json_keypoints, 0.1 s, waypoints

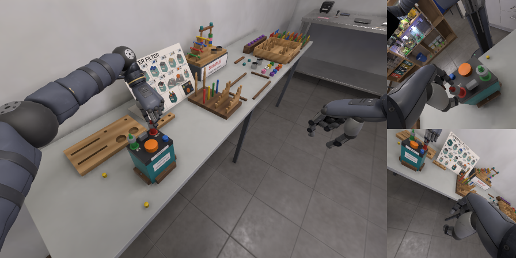R 385 -371 292, 0 1 -100, 85 52 1, 17, tips 15 24 124, 15 70 125, 7 43 74, -10 40 66, -22 39 60. L 586 99 203, 0 1 -100, 76 65 1, 18, tips 15 -24 124, 15 -69 126, 7 -44 67, -10 -41 59, -22 -41 53. Base. Head -6 46. Camera 131 -10 623, 69 -7 -72, -10 -99 0
{"right": {"points": [384.7, -371.7, 411.7, 369.2, -380.7, 291.6, 401.1, -361.3, 291.8], "thumb": [15.2, 24.2, 124.3], "index": [15.1, 69.7, 125.1], "middle": [6.6, 43.4, 74.5], "ring": [-10.1, 39.9, 65.8], "little": [-21.7, 38.8, 59.6]}, "left": {"points": [585.4, 98.2, 323.1, 600.1, 111.4, 203.2, 571.2, 86.8, 203.0], "thumb": [14.8, -23.8, 124.0], "index": [15.1, -69.5, 125.6], "middle": [6.9, -43.7, 67.0], "ring": [-10.3, -40.8, 58.8], "little": [-22.0, -41.3, 53.0]}, "base": [0.0, 0.0, 0.000], "head": [-0.100, 0.799]}

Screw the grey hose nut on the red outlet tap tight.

{"right": {"points": [384.8, -370.0, 411.9, 368.8, -380.0, 291.9, 400.6, -360.0, 291.9], "thumb": [15.5, 25.0, 124.3], "index": [15.0, 69.7, 125.0], "middle": [6.5, 43.4, 73.7], "ring": [-10.4, 40.3, 64.8], "little": [-21.5, 38.7, 59.6]}, "left": {"points": [584.4, 98.9, 323.3, 592.1, 117.0, 203.4, 576.4, 82.8, 203.2], "thumb": [14.9, -23.3, 124.0], "index": [15.0, -70.0, 125.6], "middle": [5.9, -43.7, 73.0], "ring": [-10.4, -40.5, 62.0], "little": [-21.0, -39.3, 58.0]}, "head": [-0.103, 0.798]}
